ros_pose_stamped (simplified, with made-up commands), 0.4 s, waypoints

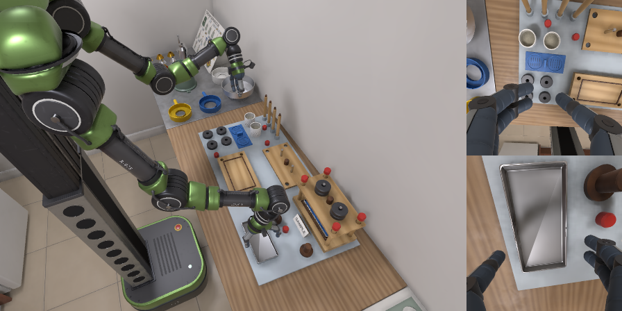R 468 -380 73, 9 -7 -99, 100 -3 9, 106, tips 0 -62 146, 12 61 147, -12 61 147. L 633 222 309, 0 0 -100, -4 -100 0, 30, tips 0 24 145, 12 -23 146, -12 -23 146. Base. Camera 230 -763 1085, 22 61 -76, 92 -38 -4
right_pose: {position: {x: 0.4679, y: -0.3796, z: 0.0733}, orientation: {x: 0.719, y: 0.693, z: 0.010, w: 0.055}}
right_gripper: {position: 0.1063}
right_thumb: {thumb_x: 0.0000, thumb_y: -0.0622, thumb_z: 0.1455}
right_index: {index_x: 0.0115, index_y: 0.0612, index_z: 0.1466}
right_middle: {middle_x: -0.0115, middle_y: 0.0612, middle_z: 0.1466}
left_pose: {position: {x: 0.6325, y: 0.2224, z: 0.3085}, orientation: {x: -1.000, y: 0.022, z: -0.002, w: 0.001}}
left_gripper: {position: 0.0295}
left_thumb: {thumb_x: 0.0000, thumb_y: 0.0239, thumb_z: 0.1454}
left_index: {index_x: 0.0115, index_y: -0.0227, index_z: 0.1465}
left_middle: {middle_x: -0.0115, middle_y: -0.0227, middle_z: 0.1465}
base: {forward: 0.0000, left: 0.0000, turn_left: 0.000}

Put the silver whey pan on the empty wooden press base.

right_pose: {position: {x: 0.4674, y: -0.3801, z: 0.0525}, orientation: {x: 0.725, y: 0.689, z: 0.003, w: 0.001}}
right_gripper: {position: 0.1068}
right_thumb: {thumb_x: 0.0000, thumb_y: -0.0620, thumb_z: 0.1450}
right_index: {index_x: 0.0115, index_y: 0.0615, index_z: 0.1465}
right_middle: {middle_x: -0.0115, middle_y: 0.0615, middle_z: 0.1465}
left_pose: {position: {x: 0.6330, y: 0.2216, z: 0.3084}, orientation: {x: -1.000, y: 0.022, z: -0.001, w: 0.001}}
left_gripper: {position: 0.0298}
left_thumb: {thumb_x: 0.0000, thumb_y: 0.0242, thumb_z: 0.1454}
left_index: {index_x: 0.0115, index_y: -0.0230, index_z: 0.1466}
left_middle: {middle_x: -0.0115, middle_y: -0.0230, middle_z: 0.1466}
base: {forward: -0.0001, left: 0.0000, turn_left: 0.000}
